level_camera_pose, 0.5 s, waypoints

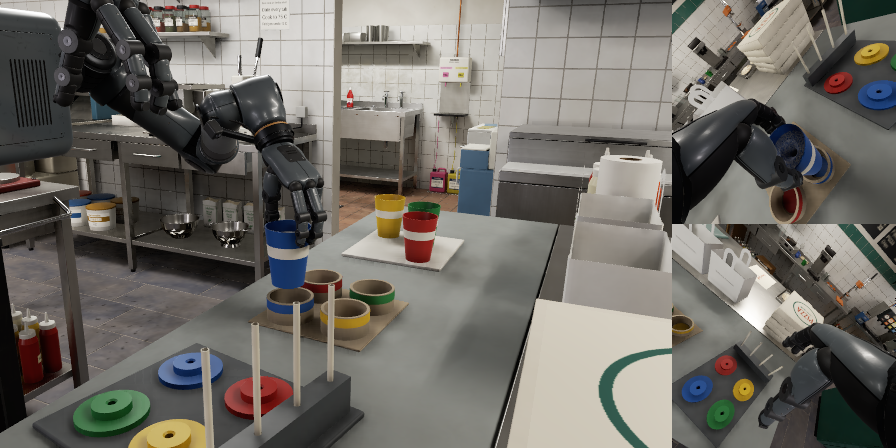R -213 25 545, 0 100 0, 94 0 -35, 96, tips 17 -13 122, 29 106 123, 6 107 125, -18 107 121. L -69 242 840, -1 100 1, -68 -1 73, 63, tips 16 -5 123, 27 -85 125, 6 -84 125, -14 -42 57. Camera 392, 0 26 96, 100 -1 0
R447506386500600500594500465096t500500500i500500500m500500500r500500500 L483561460499600501432499573063t500500500i500500500m500500500r500500500

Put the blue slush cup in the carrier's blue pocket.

L483565460499600501432499573048t502488500i499507500m500506499r500501500
